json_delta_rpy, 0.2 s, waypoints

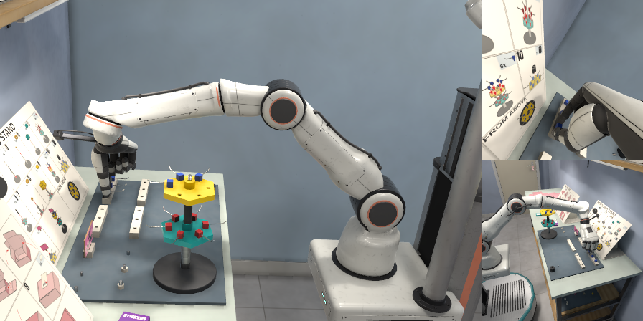R 756 -191 50, 0 -3 -100, 1 -100 3, 0, tips 21 49 176, 23 79 177, 9 62 97, -14 57 86, -30 57 78. Base. Camera 543 1111 721, -11 -91 -40, -99 8 9

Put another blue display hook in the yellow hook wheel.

{"arm": {"position": {"x": 0.0, "y": 0.0, "z": 30.0}, "rotation": {"roll": -0.1, "pitch": 0.0, "yaw": 0.1}, "thumb": {"thumb_x": 0.5, "thumb_y": 7.2, "thumb_z": -1.8}, "index": {"index_x": 1.0, "index_y": -8.0, "index_z": -1.9}, "middle": {"middle_x": 0.1, "middle_y": 0.2, "middle_z": -6.4}, "ring": {"ring_x": -1.0, "ring_y": 1.5, "ring_z": -5.2}, "little": {"little_x": -0.4, "little_y": 1.8, "little_z": -4.9}}, "base": {"forward": -0.2, "left": 0.5, "turn_left": 0.0}}
